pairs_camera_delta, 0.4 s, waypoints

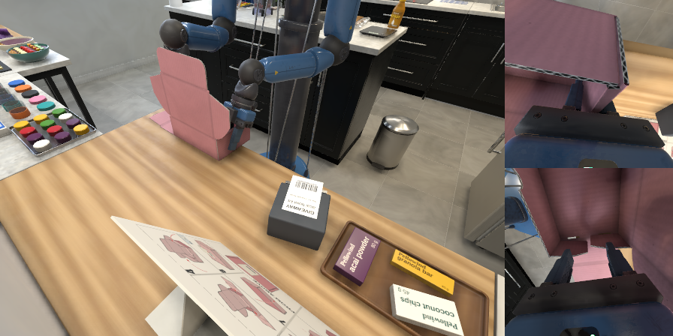R -230 -219 834, -2 74 67, -58 54 -61, 62. L -76 -76 758, -33 88 34, 77 46 -45, 24. Base. Camera 1293, 2 -74 -68

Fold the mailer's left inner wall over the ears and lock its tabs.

R: position x=+0 y=+5 z=+7 rotation rx=+0.0 ry=+0.1 rz=-0.2 grip=+1 | L: position x=+2 y=+3 z=+0 rotation rx=-4.9 ry=+4.1 rz=-4.4 grip=-8 | base forward=+0 left=+0 turn_left=+0.0
